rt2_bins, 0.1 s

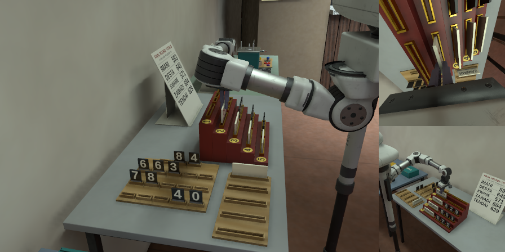R 522 -393 194, 4 17 -98, -98 22 0, 5. Base. Camera 627 780 664, 3 -90 -43, -100 -1 -4

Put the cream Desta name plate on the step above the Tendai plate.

0 128 128 124 128 128 128 255 128 128 128
